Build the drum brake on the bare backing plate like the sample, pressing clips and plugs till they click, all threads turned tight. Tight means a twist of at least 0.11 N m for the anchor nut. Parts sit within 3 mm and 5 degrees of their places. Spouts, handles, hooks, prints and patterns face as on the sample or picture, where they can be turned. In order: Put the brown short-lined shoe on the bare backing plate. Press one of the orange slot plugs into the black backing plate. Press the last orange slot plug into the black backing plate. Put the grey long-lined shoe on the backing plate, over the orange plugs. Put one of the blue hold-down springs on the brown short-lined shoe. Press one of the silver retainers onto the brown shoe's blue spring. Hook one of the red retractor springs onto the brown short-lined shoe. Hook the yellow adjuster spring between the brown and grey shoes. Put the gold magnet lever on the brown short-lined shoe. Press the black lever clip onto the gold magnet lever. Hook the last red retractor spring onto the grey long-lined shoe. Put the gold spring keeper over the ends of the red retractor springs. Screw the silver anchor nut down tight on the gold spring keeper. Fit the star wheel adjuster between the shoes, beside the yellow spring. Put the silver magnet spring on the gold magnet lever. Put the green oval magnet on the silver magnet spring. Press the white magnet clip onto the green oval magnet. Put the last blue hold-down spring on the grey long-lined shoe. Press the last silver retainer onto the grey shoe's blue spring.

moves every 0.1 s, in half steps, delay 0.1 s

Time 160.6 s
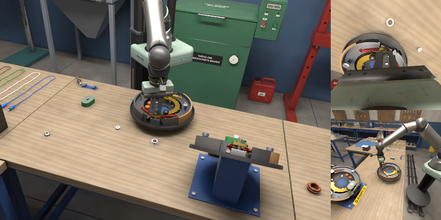C534 R503655474500600500401500483016e491556554

R499502498500614500500e526496501
R499502498500612500500
R499502498500612500500
R499502498500612500500
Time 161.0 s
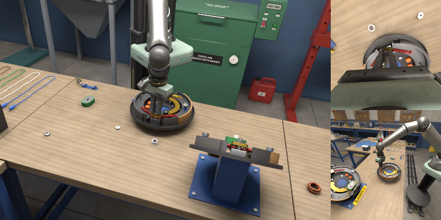C534 R503655474500600500424500565016e497555555

R497502500500612500500
R497502500500614500500
R497502500500612500500
R497502500500612500500
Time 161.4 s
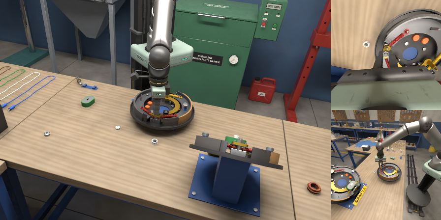C534 R503655474500600500501500600016e505554555

R497502500500606500500e523504498
R497502500500564500500
R497502500500520500500
hold
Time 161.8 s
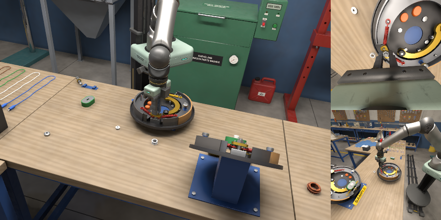C534 R503655474500600500558500581016e510555554

R497502500500500500500
R497502500500500500510
R497502500500498500509
R500500500500490500500
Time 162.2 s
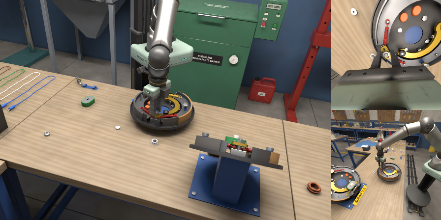C534 R502655474500600500559500581026e510555554

R501500502500450500500
R500500500500408500500
R500500500500390500500
R502500499500388500500
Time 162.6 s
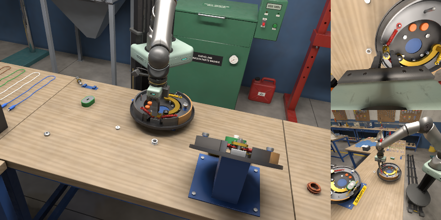C534 R502655474500600500515500599025e507555554

R500500500500388500500
R500500500500388500500
R500500500500388500500
R500500500500388500500e463504500
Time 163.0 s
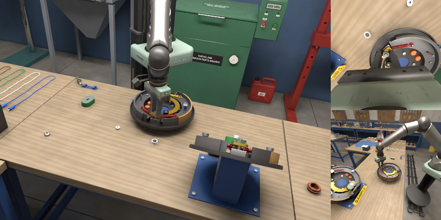C534 R503655474500600500434500575025e501554554

R500500500500388500500
R500500500500388500500
R500500500500386500500
R500500500500386500500
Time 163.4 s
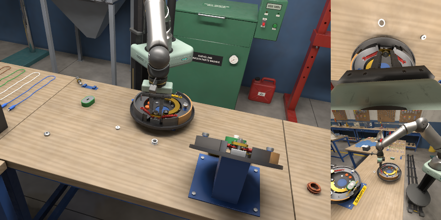C534 R503655474500600500400500497025e493555554

R500500500500388500500e464510499
R500500500498388501500
R500500500498388501500
R501500502500388500500
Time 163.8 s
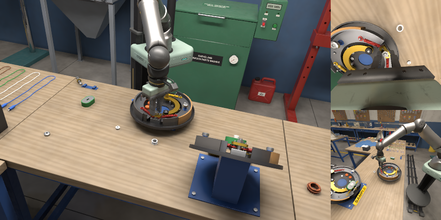C534 R502655474500600500438500422025e486557554

R500500500501388502500
R499500498500388500500
R500500500500388500500e464518499
R498500501500388500500
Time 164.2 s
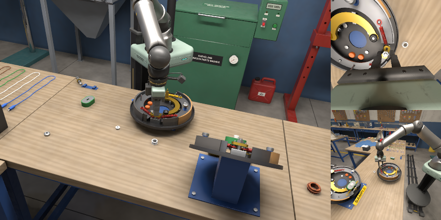C534 R502655474500600500520500402025e480560554

R500500500500388500500
R502500499500386500500
R500500500500388500500
R498500501500396500500
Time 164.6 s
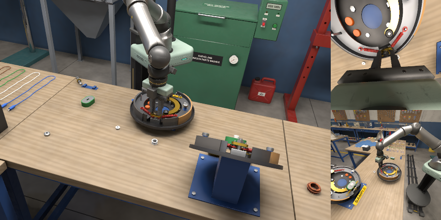C534 R503655474500600500588500453025e473564553

R500500500500436500500e483514500
R500500500500478500475
hold
hold
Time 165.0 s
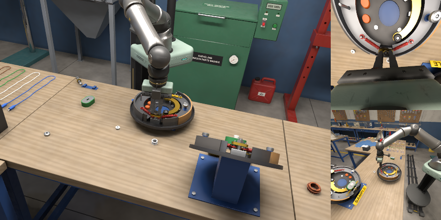C534 R503655474500600500600500491016e470567553

hold
R497500500498510501500
R497500500500550500500
R497500500500592500500
R498500501500610500500
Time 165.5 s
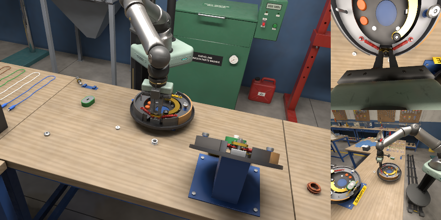C534 R503655474500600500597500474016e471566553

R498500501500614500500e524482502
R500500500500614500500
R499500498500614500500
R499500498500614500500
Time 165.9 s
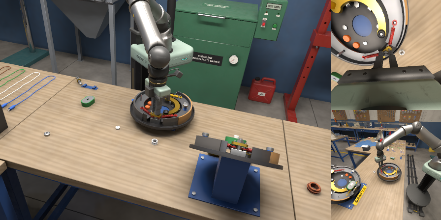C534 R503655474500600500544500410016e476562554

R499500498500612500500
R499500498500612500500e526488501
R499500498500612500500
R499500498500614500500
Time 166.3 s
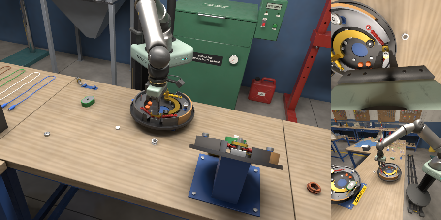C534 R503655474500600500459500409016e483558554

R499500498500614500500
R499500498500612500500
R499500498500612500500
R499500498500614500500e527494500
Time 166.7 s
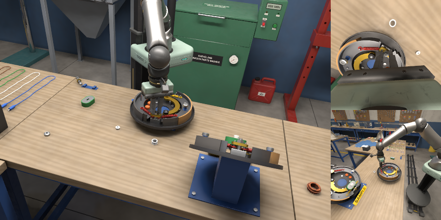C534 R503655474500600500404500473016e490556554

R499500498500614500500
R499500498500612500500
R499500498500612500500
R499500498500614500500
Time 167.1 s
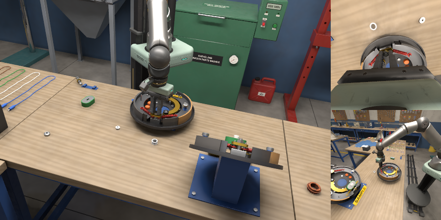C534 R503655474500600500417500556016e497555554

R497500500500612500500
R497500500500612500500
R497500500500614500500
R497500500500614500500e527502500
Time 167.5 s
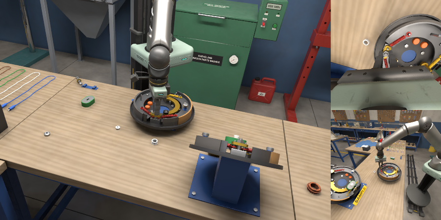C534 R503655474500600500490500599016e505554554

R497500500500604500500
R497500500500564500500
hold
hold
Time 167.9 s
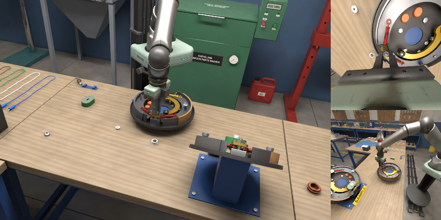C534 R503655474501600500557500582016e510555554

R497500500501500502500
hold
hold
R497500500500498500510
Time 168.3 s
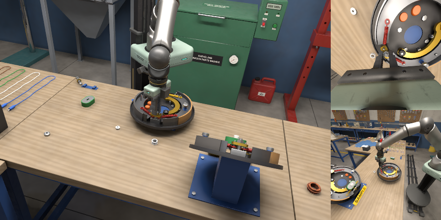C534 R503655474500600500559500581016e511555554

R497500500500498500509
hold
hold
R500500500500492500500
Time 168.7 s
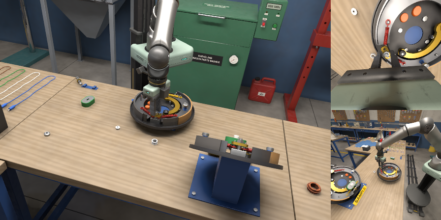C534 R502655474500600500559500581025e510555554

R500500500500452500500
R500500500498408501500
R500500500498390501500
R501500502500388500500
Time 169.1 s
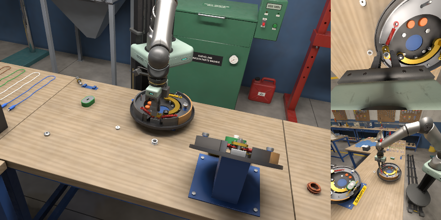C534 R502655474500600500525500597025e508555554

R500500500500388500500e462500499
R500500500500388500500
R500500500500386500500
R500500500501388502500
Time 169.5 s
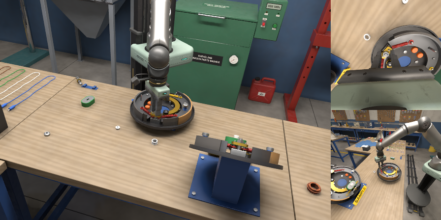C534 R502655474500600499442501582025e500554555

R500500500501388502500
R500500500500388500500
R500500500500388500500e461508501
R500500500500388500500
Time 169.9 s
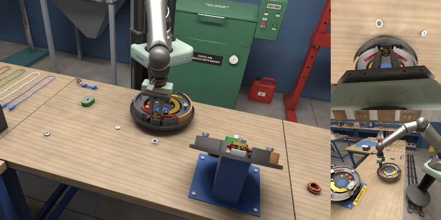C534 R502655474500600500400500508025e493555554

R500500500500386500500
R500500500500386500500
R500500500500388500500
R500500500500388500500
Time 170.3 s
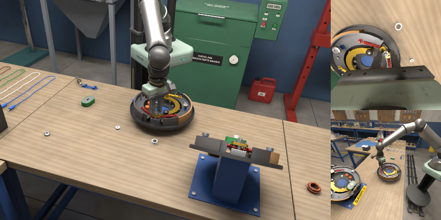C534 R502655474500600500430500429025e486557554

R500500500500386500500
R500500500500388500500e466516498
R500500500500388500500
R500500500500388500500
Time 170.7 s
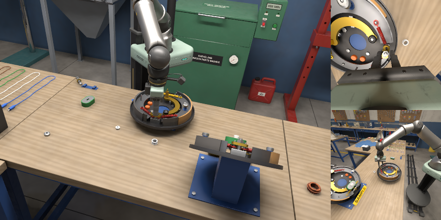C534 R502655474500600500509500400025e479560554

R500500500498388501500
R500500500498388501500
R500500500500388500500e470524497
R500500500500396500500
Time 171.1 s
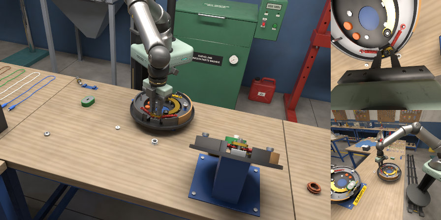C534 R502655474500600500582500443025e473564554

R500500500500436500500
R501500502500478500475
hold
hold
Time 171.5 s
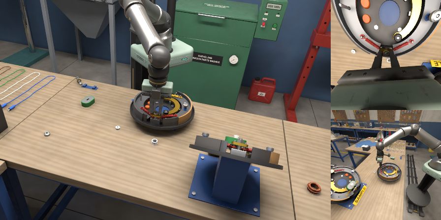C534 R503655474500600500600500490016e470567553

hold
R497500500500508500500
R497502500500548500500
R499502498500588500500
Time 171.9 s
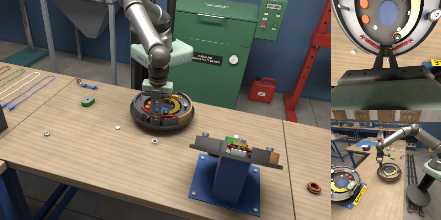C534 R503655474500600500599500483016e470567554

R499502498500606500500
R497502500500610500500e521484502
R497502500500610500500
R499502498500608500500
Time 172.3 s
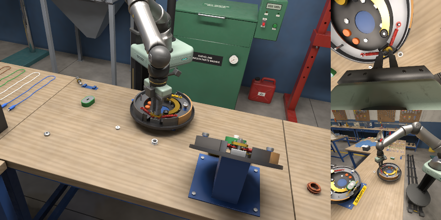C534 R503655474500600500556500417016e475563554

R499502498500610500500
R499502498500610500500
R499502498500608500500
R499502498500608500500
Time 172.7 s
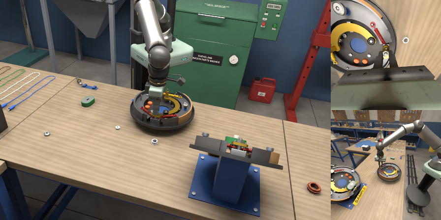C534 R503655474500600500476500403016e481559554

R499502498500608500500e523492501
R499502498500610500500
R499502498500608500500
R499502498500608500500
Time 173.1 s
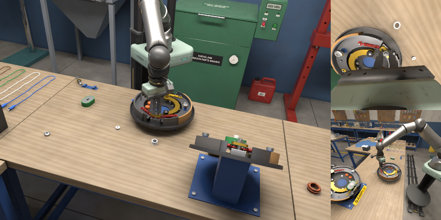C534 R503655474500600500412500453016e487557554

R499502498500608500500
R499502498500608500500
R499502498500610500500
R499502498500608500500
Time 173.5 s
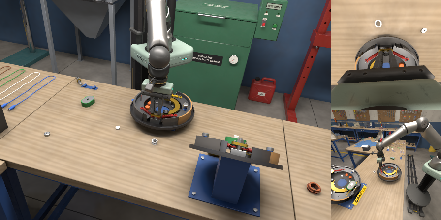C534 R503655474500600500406500534016e494555554

R499502498500608500500e524498499
R499502498500608500500
R497502500500608500500
R497502500500608500500
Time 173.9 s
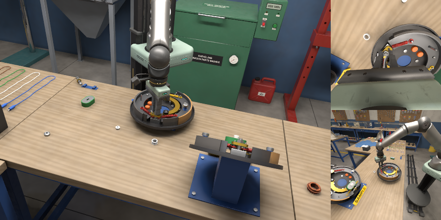C534 R503655474500600500462500593016e501554554

R497502500500608500500
R497502500500602500500
R497502500500562500500
R497502500501520502500
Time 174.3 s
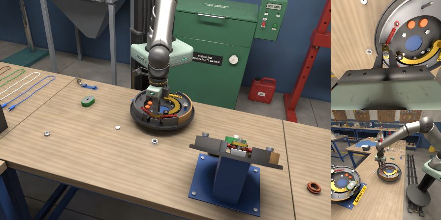C534 R503655474501600500537500593016e508555554

hold
hold
R497502500500516500500
R497502500498530501500
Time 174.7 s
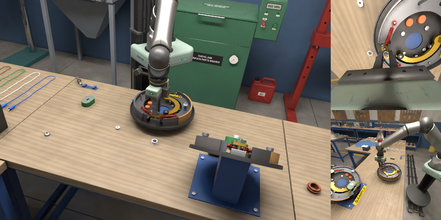C534 R503655474500600500542500591016e509555554

R497502500498522501500
hold
hold
R497502500501502502510
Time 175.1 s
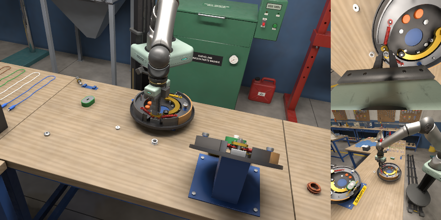C534 R503655474500600499552500586016e510555554

R497502500501502502508
hold
hold
hold
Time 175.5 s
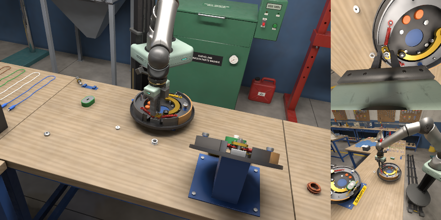C534 R502655474500600500553500585024e510555554

hold
R496484505
R485472514500496500500
R457476537500486500500
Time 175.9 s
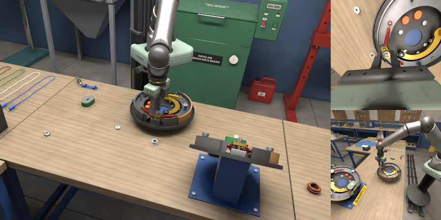C534 R502653475500600500552500585024e510554555

R434490559500480500497e457454537
R424496569500476500500
R421498571500476500500
R421500571500476500500
